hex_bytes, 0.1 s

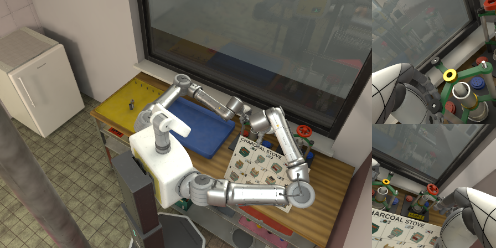R 383 1152 955, 0 100 0, 81 0 58, 104, tips 9 -10 133, 25 112 135, 6 113 135, -11 113 131. L 349 1373 1275, 0 100 -2, -69 -1 -73, 24, tips 16 -33 133, 26 -72 135, 7 -74 135, -11 -47 60. Base. Camera 2407, -1 74 67, 100 1 0

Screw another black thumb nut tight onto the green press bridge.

8008008008008008000008008008008008008008008008008008008008028077FE80A8025FEBB17FF7F38028027EF8017FB7E980680081A846800800800
